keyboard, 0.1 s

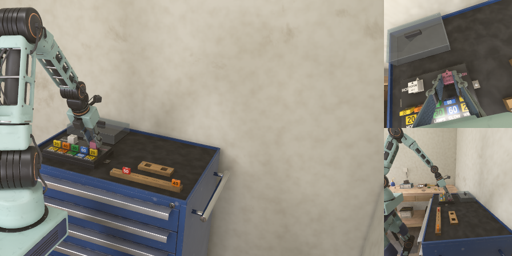R -327 681 1415, 14 88 45, 95 1 -32, 26. Base. Camera 1700, 3 39 92, 100 -9 0

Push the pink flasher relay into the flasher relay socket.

> x26
